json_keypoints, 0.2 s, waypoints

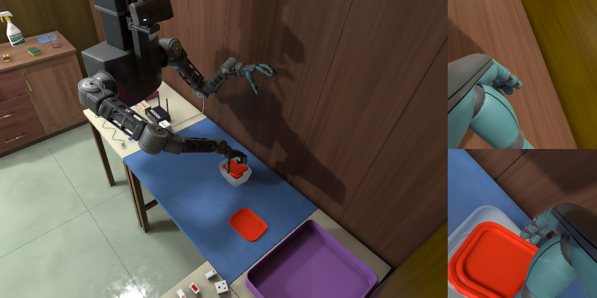R 559 126 82, 25 -6 -97, 31 95 2, 95, tips 15 -9 124, 24 101 125, 7 102 125, -10 41 62. L 590 242 557, 88 -28 -38, -43 -10 -90, 96, tips 15 12 123, 21 -106 124, 4 -106 125, -13 -107 122. Base. Camera 1040 -880 1312, -35 62 -70, 84 54 6
{"right": {"points": [529.2, 134.0, 198.1, 541.3, 71.5, 81.2, 576.9, 181.3, 83.1], "thumb": [14.9, -8.7, 123.6], "index": [24.0, 100.9, 124.8], "middle": [6.7, 102.5, 125.2], "ring": [-9.8, 40.8, 61.8]}, "left": {"points": [484.3, 275.3, 603.2, 565.2, 235.6, 504.9, 614.5, 247.5, 609.2], "thumb": [15.0, 12.0, 123.1], "index": [21.1, -105.7, 124.2], "middle": [4.0, -106.2, 125.3], "ring": [-12.6, -106.9, 121.5]}, "base": [0.0, 0.0, 0.000]}

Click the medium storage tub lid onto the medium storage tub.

{"right": {"points": [529.0, 134.3, 197.5, 543.6, 79.0, 80.7, 574.4, 174.5, 82.4], "thumb": [14.9, -6.7, 123.6], "index": [24.0, 99.9, 124.8], "middle": [6.7, 100.8, 125.3], "ring": [-9.8, 40.8, 61.9]}, "left": {"points": [484.3, 275.4, 603.2, 565.2, 235.8, 505.0, 614.5, 247.6, 609.3]}}
